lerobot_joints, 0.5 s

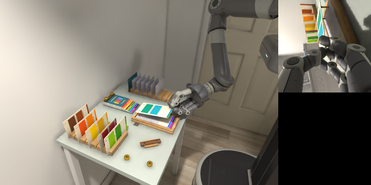R joints 42 88 22 131 104 76 -63, 478 158 80, 71 62 -33, -30 -15 -94, 0, tips 0 -7 175, 30 -4 173, 0 11 179, -30 -4 173. Torso joints 894. Base. Camera 369 869 599, 32 -79 -53, -93 -37 -1
{"j1.pos": 41.9, "j2.pos": 87.7, "j3.pos": 22.3, "j4.pos": 131.0, "j5.pos": 103.6, "j6.pos": 75.8, "j7.pos": -63.3, "grip.pos": 0, "thumb_x.pos": 0.0, "thumb_y.pos": -7.0, "thumb_z.pos": 175.1, "index_x.pos": 30.3, "index_y.pos": -4.0, "index_z.pos": 173.5, "middle_x.pos": 0.0, "middle_y.pos": 11.4, "middle_z.pos": 179.0, "ring_x.pos": -30.3, "ring_y.pos": -4.2, "ring_z.pos": 173.4, "t1.pos": 894.1, "forward.pos": 0.0, "left.pos": 0.0, "turn_left.pos": 0.0}

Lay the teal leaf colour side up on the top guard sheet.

{"j1.pos": 40.6, "j2.pos": 87.9, "j3.pos": 22.0, "j4.pos": 129.7, "j5.pos": 105.1, "j6.pos": 74.3, "j7.pos": -60.2, "grip.pos": 0, "thumb_x.pos": 0.0, "thumb_y.pos": 8.4, "thumb_z.pos": 167.0, "index_x.pos": 30.3, "index_y.pos": -4.1, "index_z.pos": 173.5, "middle_x.pos": 0.0, "middle_y.pos": -11.4, "middle_z.pos": 168.1, "ring_x.pos": -30.3, "ring_y.pos": -4.3, "ring_z.pos": 173.5, "t1.pos": 894.1, "forward.pos": 0.0, "left.pos": 0.0, "turn_left.pos": 0.0}
